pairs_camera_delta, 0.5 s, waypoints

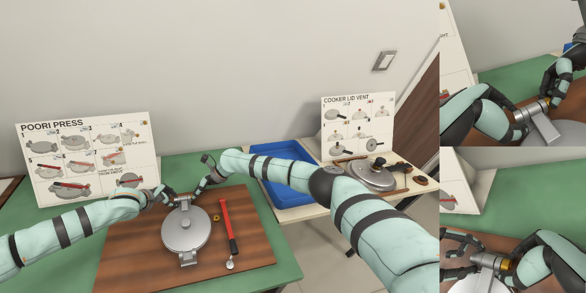R -94 180 675, -63 76 -16, -15 8 99, 11, tips 13 23 104, 13 55 105, 5 36 59. L -158 190 661, 57 59 57, 19 58 -79, 12, tips 14 -22 104, 13 -56 105, 6 -37 59. Base. Head -13 33. Camera 610, 2 -78 -63

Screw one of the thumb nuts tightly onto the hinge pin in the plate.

R: position x=+1 y=+2 z=-4 rotation rx=+38.0 ry=-4.8 rz=+6.4 grip=-1 thumb thumb_x=+0 thumb_y=+1 thumb_z=+0 index index_x=+0 index_y=-3 index_z=+0 middle middle_x=+0 middle_y=+0 middle_z=+3 | L: position x=-2 y=-4 z=+3 rotation rx=-38.7 ry=+3.4 rz=-6.1 grip=-1 thumb thumb_x=-1 thumb_y=-1 thumb_z=+0 index index_x=-1 index_y=+1 index_z=+0 middle middle_x=+0 middle_y=+0 middle_z=+3 | base forward=+0 left=+0 turn_left=+0.0
